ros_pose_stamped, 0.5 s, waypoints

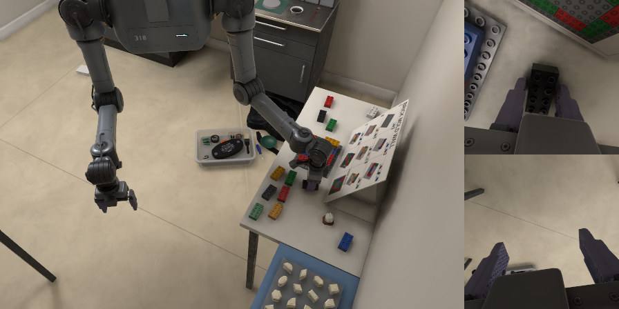R 469 -206 119, 0 0 -100, 0 -100 0, 94. L 376 509 21, 0 0 -100, 97 -26 0, 40. Base. Camera 1117 143 1193, -62 5 -79, 9 100 -1
right_pose: {position: {x: 0.4687, y: -0.2057, z: 0.1189}, orientation: {x: 1.000, y: 0.000, z: 0.000, w: 0.000}}
right_gripper: {position: 0.0940}
left_pose: {position: {x: 0.3757, y: 0.5089, z: 0.0213}, orientation: {x: 0.794, y: 0.609, z: -0.002, w: 0.001}}
left_gripper: {position: 0.0403}
base: {forward: 0.0000, left: 0.0000, turn_left: 0.000}

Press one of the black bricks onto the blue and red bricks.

right_pose: {position: {x: 0.4679, y: -0.2056, z: 0.1193}, orientation: {x: 1.000, y: 0.000, z: 0.000, w: 0.000}}
left_pose: {position: {x: 0.3757, y: 0.5089, z: 0.0293}, orientation: {x: 0.794, y: 0.608, z: 0.001, w: 0.001}}
left_gripper: {position: 0.0003}
base: {forward: 0.0001, left: 0.0001, turn_left: 0.000}
